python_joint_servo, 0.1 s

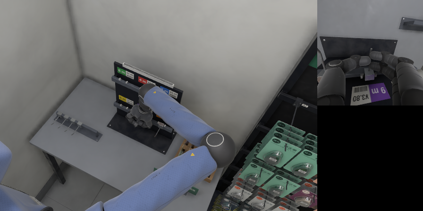R joints 107 35 -119 106 -56 8 70, 770 -117 153, 7 20 -98, -2 98 19, 0, tips 0 -10 159, 15 8 160, -15 8 160. Torso joints 631. Base. Camera 31 -493 1533, 53 20 -82, 45 -89 8
arm.servo_j([1.867, 0.605, -2.075, 1.852, -0.977, 0.140, 1.229])
arm.gripper.move(0.000)
arm.move_thumb(0.000, -0.010, 0.159)
arm.move_index(0.015, 0.008, 0.160)
arm.move_middle(-0.015, 0.008, 0.160)
torso.move(0.631)
base.move(0.000, 0.000, 0.000)

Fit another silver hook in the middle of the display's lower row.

arm.servo_j([1.855, 0.603, -2.082, 1.845, -0.967, 0.131, 1.222])
arm.move_thumb(0.000, 0.000, 0.153)
arm.move_index(0.015, 0.000, 0.155)
arm.move_middle(-0.015, 0.001, 0.156)
